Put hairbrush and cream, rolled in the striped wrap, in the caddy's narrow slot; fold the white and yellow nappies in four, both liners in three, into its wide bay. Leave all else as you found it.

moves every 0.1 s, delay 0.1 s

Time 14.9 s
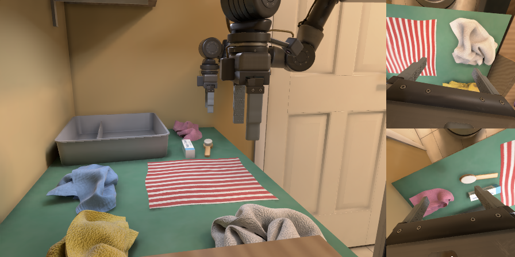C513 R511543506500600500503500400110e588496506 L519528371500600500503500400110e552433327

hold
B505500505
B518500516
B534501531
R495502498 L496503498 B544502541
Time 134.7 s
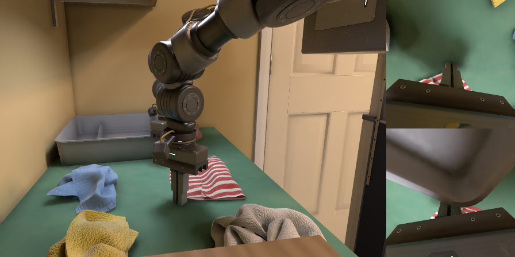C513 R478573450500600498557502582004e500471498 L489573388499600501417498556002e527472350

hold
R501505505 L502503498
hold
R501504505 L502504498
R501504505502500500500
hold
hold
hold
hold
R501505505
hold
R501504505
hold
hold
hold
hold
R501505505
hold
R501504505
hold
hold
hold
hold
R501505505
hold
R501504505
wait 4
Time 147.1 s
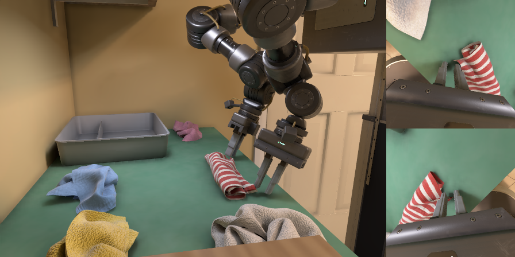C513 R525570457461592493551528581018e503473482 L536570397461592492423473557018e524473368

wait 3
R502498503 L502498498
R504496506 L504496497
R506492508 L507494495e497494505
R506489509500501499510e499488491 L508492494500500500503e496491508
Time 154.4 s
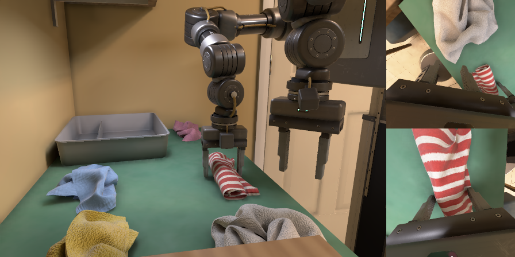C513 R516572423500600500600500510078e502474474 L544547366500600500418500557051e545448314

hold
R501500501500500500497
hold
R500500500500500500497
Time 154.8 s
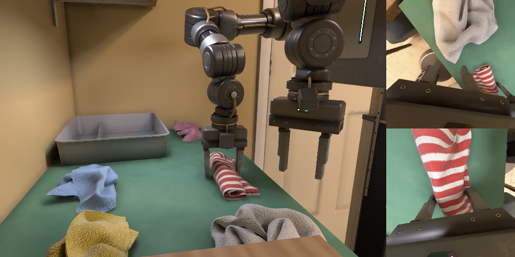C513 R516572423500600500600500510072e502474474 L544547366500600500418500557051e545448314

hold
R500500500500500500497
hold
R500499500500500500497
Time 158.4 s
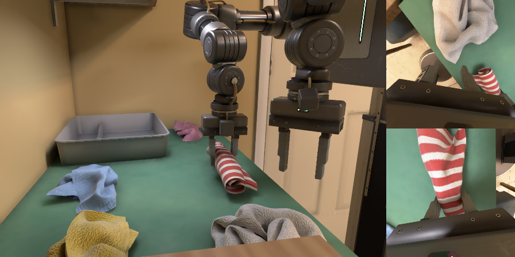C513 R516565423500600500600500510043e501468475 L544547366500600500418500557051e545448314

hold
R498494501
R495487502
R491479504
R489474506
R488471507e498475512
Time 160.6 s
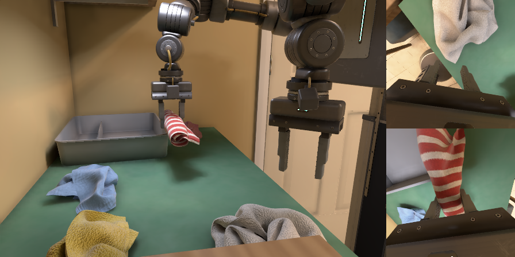C513 R479546450500600500598500521043e499452503 L544547367500600500418500557051e545448314

R497499502
hold
hold
R500499502 L499500501 B500500501
R501499504 L498500502 B500500505
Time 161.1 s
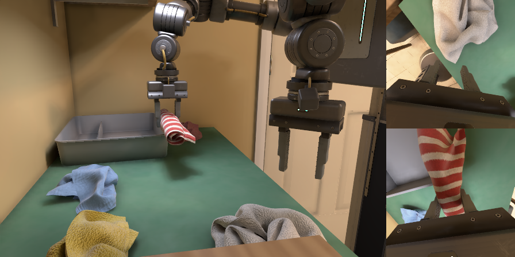C513 R478545451500600500598500522043e499452503 L544547367500600500418500557051e545448314

R501499506500501500500 L497500503500501500500 B500500511
R501500505 L497499503 B500500516
R501500506500502500500e501496506 L497500503500502500500 B500500518
R501500508500502500500 L496500504500502500500 B500500517
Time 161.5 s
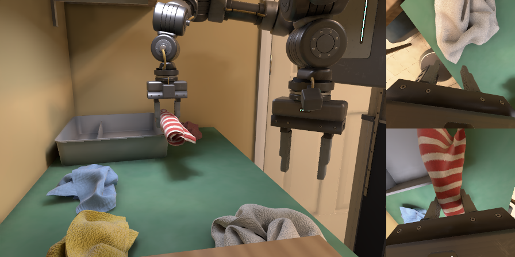C513 R477545449500600500597500523043e497452502 L545547366500600500417500555051e547448313

R501499512500502500500 L494500506500502500500 B500500514
R500499514500502500500 L494499508500502500500 B500500509
R500499514500503500500 L494500508500503500500 B500500504
R501500513500503500500 L494500507 B500500502
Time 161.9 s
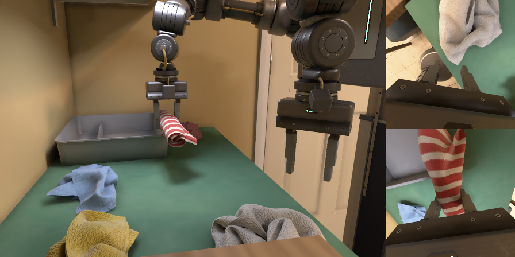C513 R478545447500600500597500524043e495451501 L546547365501600500416500554051e551448312

R501499511 L494500506500502500500 B500500502
R501499508500501500500 L495499504500502500500 B500500503
R501499506500501500500 L497500503 B500500505
R501500505 L498500502500501501500 B500500507
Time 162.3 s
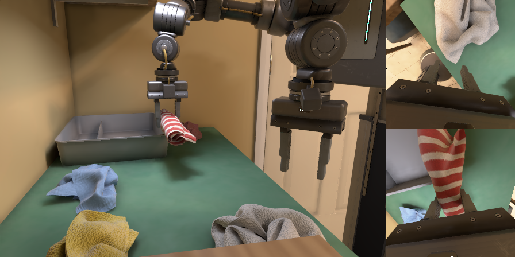C513 R478545450500600499597500523043e494451504 L545547366501600500417500556051e550447314

R500500505500501500500 L498500503 B501500509
R500500506500502500500 L497499503500501500500 B501500510
R501500508 L495500504500502500500 B500500511
R501500510500502500500 L495500505500502500500 B500500512
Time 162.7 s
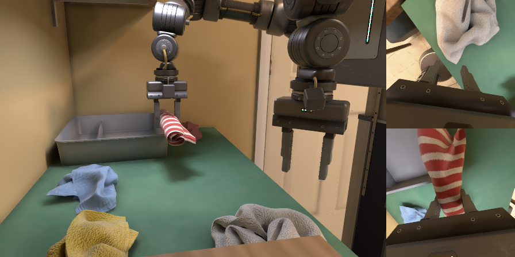C513 R477545449500600499597500523043e493451503 L545547365500600500416500555051e552448313

R501499512500502500500 L495500507500502500500 B500500513
R501499513500503500500 L494500507500503500500 B500500515
R501499513500503500500 L493500507500503500500 B500500515
R501499514500503500500 L492500507500503500500 B500500516
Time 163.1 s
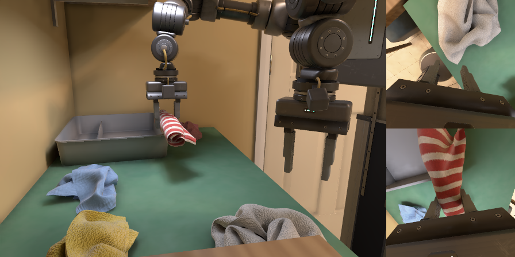C513 R477545447500600499597500524043e491451502 L546547365500600500416500554051e555448313

R501499516500503500500 L492500509500503500500 B500500517
R502500517500503500500 L492500509500503500500 B500500517
R501500518500503500500 L491499510500504500500 B500500517
R501500518500504500500 L490499510500504500500 B500500518
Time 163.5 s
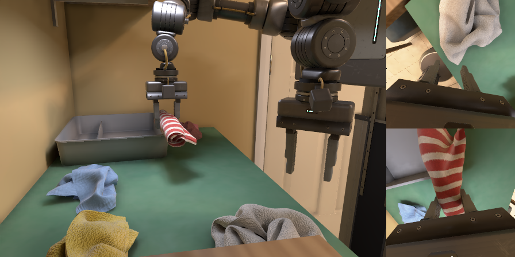C513 R477545446500600499597500525043e488451501 L547547364500600500416500554051e558448313

R501499518500504500500 L490500510500504500500 B500500518
R501499519500504500500 L491500509500503500500 B500500518
R501499519501503500500e502496517 L491500509500503500500 B500500518
R501500519501504500500e502496515 L490500510500504500500 B500500518
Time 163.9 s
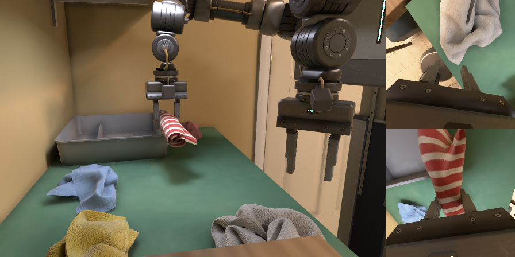C513 R477545446500600499597501525043e485451501 L547547364501600500415500553051e563448313

R501499519500504500500 L490500510500504500500 B500500517
R501499519500504500500 L490500510500504501500 B501500517
R502499519500503500500 L490499510500504501500 B501500516
R501500518500503500500 L490500510500504500500e491498511 B500500515
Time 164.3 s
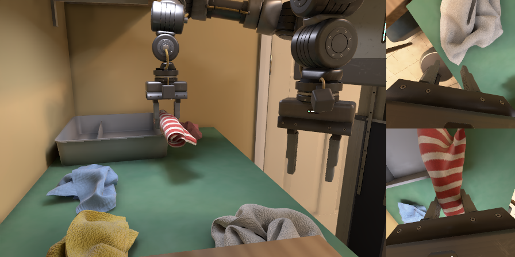C513 R477545446500600500597501525043e483451501 L547547364500600500415500553051e565448314

R501500517500504500500 L491500509500503500500e491497512 B500500514
R501499517500504500500 L492500509500503500500 B500500513
R501500516500503500500 L492499508500503500500 B500500512
R501500514500503500500 L492500507500503500500 B500500511
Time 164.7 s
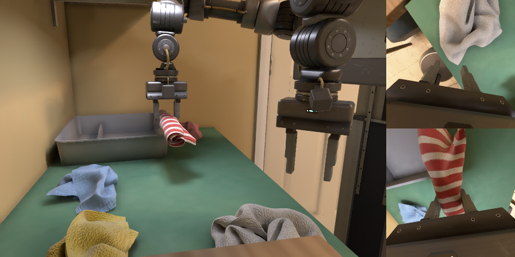C513 R477545446499600499597501525043e481451502 L547547364500600500416500554051e567447316

R501500513 L493500507500503500500 B500500510
R501499512500502499500 L494500507 B500500508
R501499511500502500500 L495500506500502500500 B500500506
R501499509500502500500 L496500505 B500500505
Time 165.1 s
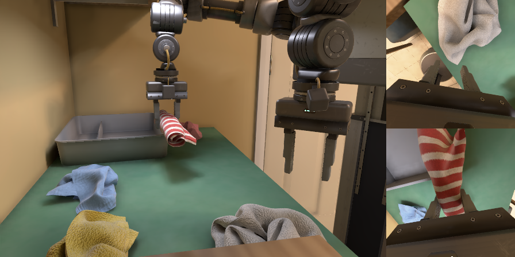C513 R477545448500600499597500524043e480451504 L546547365501600500416501554051e568447317

R501500508500502500500 L496500504500502500500 B500500504
R500499506 L497499503
R500499505 L498500502
R500499504500501500500 L498500502
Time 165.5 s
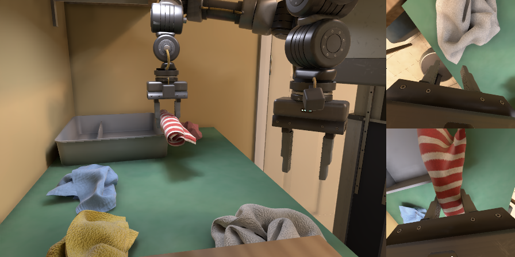C513 R478545449500600499597500523043e480452505 L545547366501600500417501555051e568447318

R501500503 L499500502500501500500
hold
hold
hold
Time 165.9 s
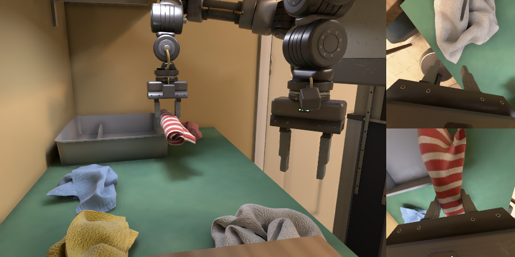C513 R478545450500600499598500522043e480452506 L545547366501600500417501556051e568448319

hold
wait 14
R495499504500500501500
R488499508500500502500
R479499513499500504500
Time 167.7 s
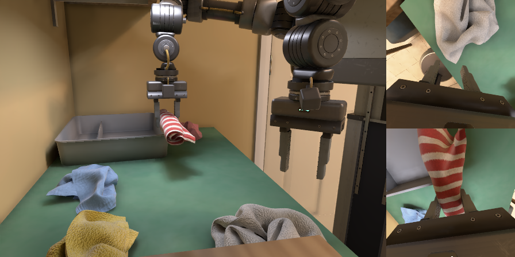C513 R476545451499600499597501522043e480452506 L545547366501600500417501556051e568448319

R474499516499499505500
R471499519499499505500
R470499519499499505500
R470499519499500505500
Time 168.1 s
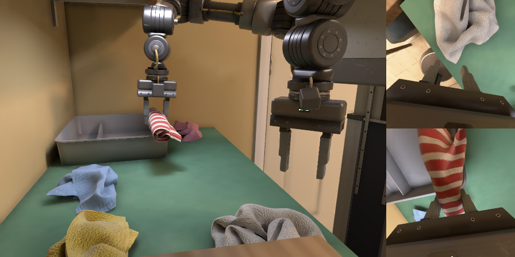C513 R465545458493600498597508523043e482453514 L545547366501600500417501556051e568448319

R470499519499500505500
R470499519499499506500e505501515
R470499519499499506500e505500514
R471499518499499506500e505500513
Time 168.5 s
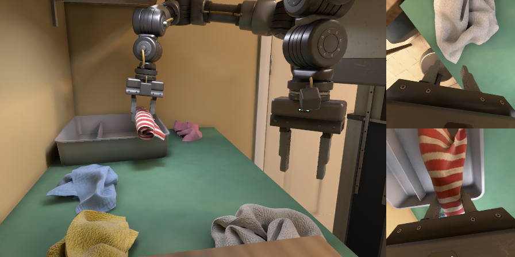C513 R454545465486599496596514524043e483454519 L545547366501600500417501556051e568447319

R470499519499500505500
R470498518499500505500
R470498519499500505500
R470499518499499506500
